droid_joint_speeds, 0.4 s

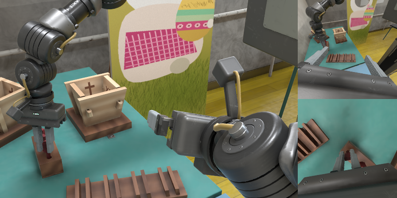R joints 88 18 -125 53 -53 20 -100, 669 -264 90, 7 9 -99, 81 -59 0, 18. L joints 64 47 -55 104 -59 36 -142, 481 129 340, -19 -91 -38, -92 30 -25, 110. Torso joints 779. Base. Camera 719 486 617, -37 -79 -48, -90 43 0

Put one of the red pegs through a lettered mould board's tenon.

[0.27, 0.17, -0.02, 0.40, -0.16, 0.04, -0.17, 1.00, 0.00, -0.01, 0.00, -0.01, 0.00, 0.00, 0.00, 0.00, 0.000, 0.000, 0.000, 0.000]
